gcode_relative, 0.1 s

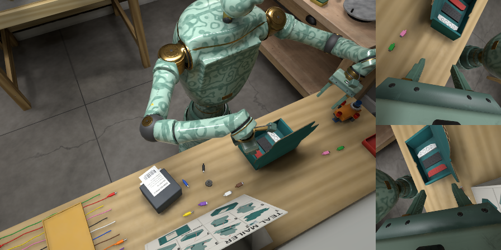R 489 -145 201, -4 38 -92, 97 -20 -13, 64. L 463 268 163, -4 -46 -89, -96 -24 17, 64. Base. Camera 791 -535 1027, -48 24 -84, 47 88 -2

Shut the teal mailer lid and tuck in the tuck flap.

T1 G91 G1 X13.7 Y4.7 Z6.1 A0.5 B-0.9 C3.5 S64.0
T2 G91 G1 X10.3 Y-10.2 Z1.4 A-3.4 B-1.7 C-1.3 S64.1
